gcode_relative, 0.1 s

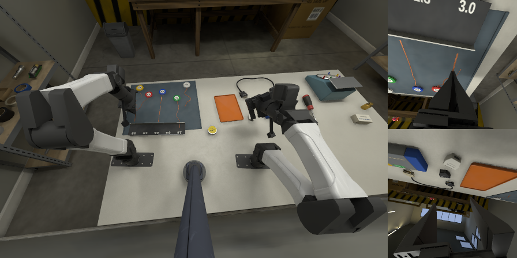R 288 -305 113, 80 4 -60, -30 90 -33, 75. L 298 325 50, 30 1 -95, -1 100 1, 2. Camera -96 1 624, 46 1 -89, 2 -100 0

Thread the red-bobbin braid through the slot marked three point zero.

T2 G91 G1 X-3.4 Y-0.3 Z-3.2 A-0.1 B-0.1 C1.5 S1.4
